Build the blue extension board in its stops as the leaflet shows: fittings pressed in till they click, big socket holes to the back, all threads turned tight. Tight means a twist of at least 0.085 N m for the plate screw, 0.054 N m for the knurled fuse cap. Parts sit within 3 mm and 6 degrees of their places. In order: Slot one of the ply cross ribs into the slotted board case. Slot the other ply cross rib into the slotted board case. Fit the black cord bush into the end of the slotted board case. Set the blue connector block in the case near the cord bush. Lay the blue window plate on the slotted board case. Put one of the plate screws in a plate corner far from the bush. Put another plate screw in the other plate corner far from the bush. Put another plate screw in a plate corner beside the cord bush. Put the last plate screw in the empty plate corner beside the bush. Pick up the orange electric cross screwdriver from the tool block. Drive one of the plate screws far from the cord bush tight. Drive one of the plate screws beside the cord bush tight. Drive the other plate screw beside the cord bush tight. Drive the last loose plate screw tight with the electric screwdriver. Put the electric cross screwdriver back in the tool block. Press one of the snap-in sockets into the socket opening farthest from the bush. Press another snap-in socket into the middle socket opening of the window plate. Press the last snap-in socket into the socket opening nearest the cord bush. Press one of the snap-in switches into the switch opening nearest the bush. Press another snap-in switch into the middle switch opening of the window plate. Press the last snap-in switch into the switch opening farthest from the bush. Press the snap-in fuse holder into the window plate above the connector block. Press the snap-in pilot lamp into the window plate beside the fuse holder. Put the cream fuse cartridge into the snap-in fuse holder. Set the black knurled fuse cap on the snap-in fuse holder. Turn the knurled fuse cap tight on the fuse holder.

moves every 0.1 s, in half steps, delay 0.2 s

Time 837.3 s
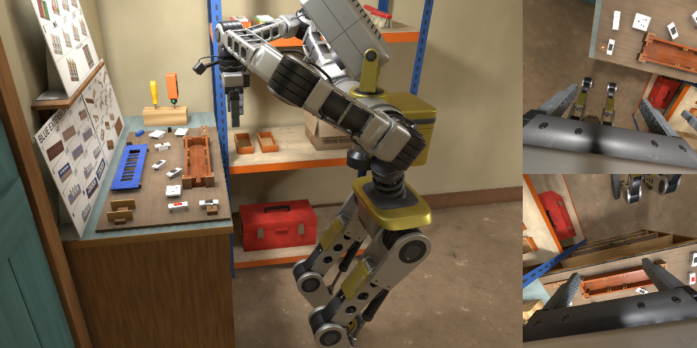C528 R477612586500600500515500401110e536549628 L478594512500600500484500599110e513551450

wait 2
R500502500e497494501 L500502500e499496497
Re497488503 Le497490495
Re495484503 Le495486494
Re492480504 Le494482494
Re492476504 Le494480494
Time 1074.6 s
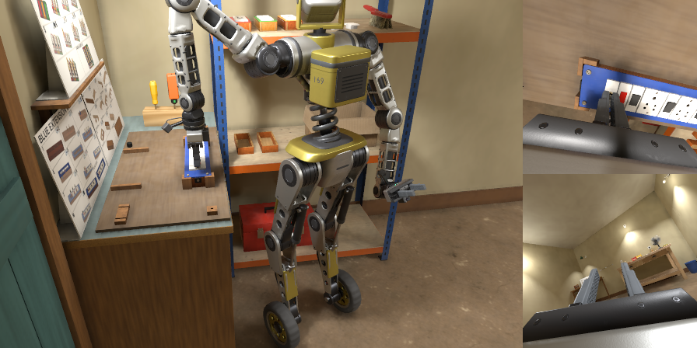C528 R634677556530451418413522455040e621636625 L444647548499600500484500599005e443520555

hold
L500502500500500500511
hold
hold
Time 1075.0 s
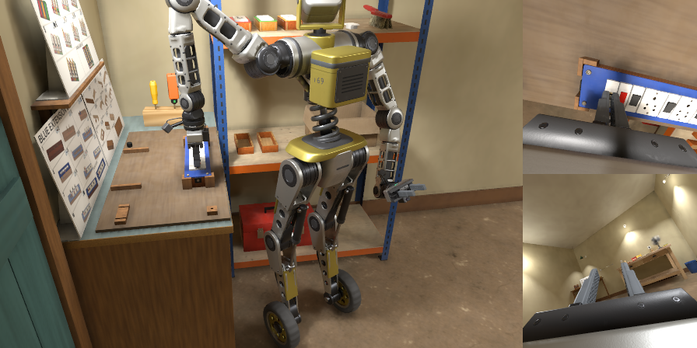C528 R635677556530451418413522455040e622636625 L444647548499600500484500599005e443521555

hold
L500494500
L500482500
L497466503
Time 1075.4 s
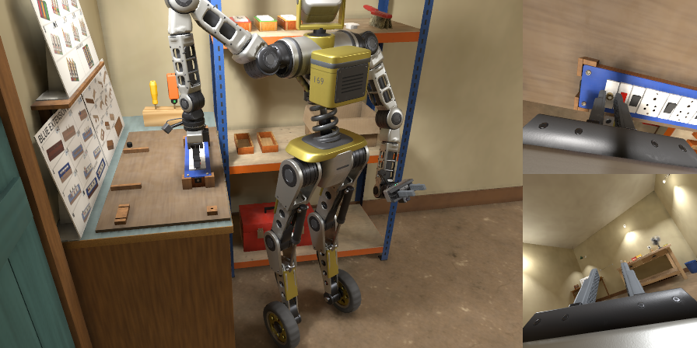C528 R635677556530451418413522455040e622636625 L444648548499600500484500599016e442521555

L487446515
L477436526501500498521
L474448530
L475468526
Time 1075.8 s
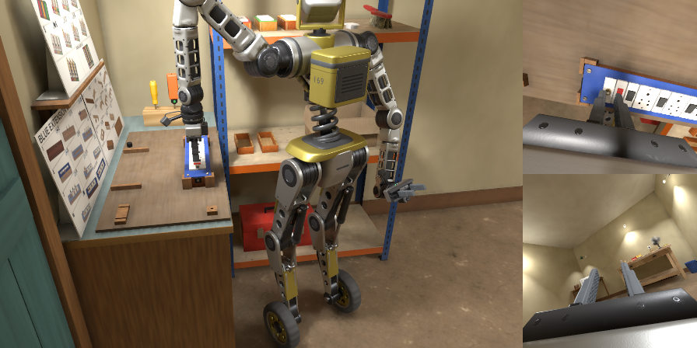C528 R635677556530451418413522455040e622636625 L443640550499600500484500599016e452514550

L484486516
hold
hold
hold
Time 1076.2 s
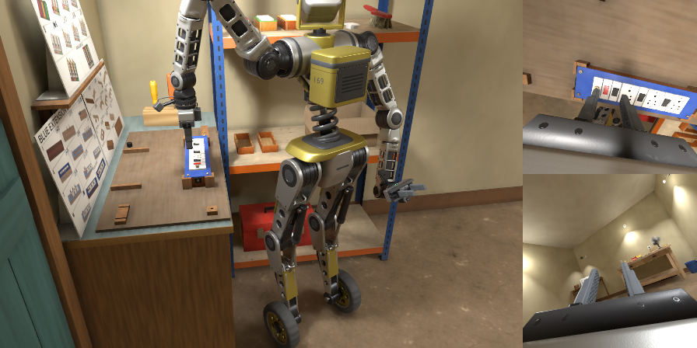C528 R635677556530451418413522455040e622636625 L438632555500600500484500599037e460510544

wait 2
L497502501
L492504504503502499500
L486508506e492516472
L479514508503502497500e489526463
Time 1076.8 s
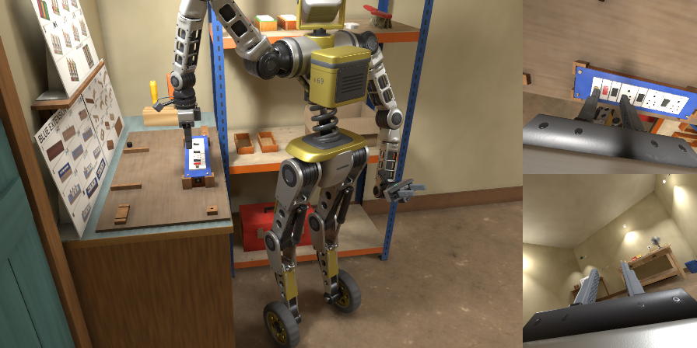C528 R635677556530451418413522455040e622636625 L438633555500600500485500599037e460510544

L471518512506504495500e483536459
L466520516506506495500e479546454
L460524521505506497500e476554450
L452528525505504497500e471566451
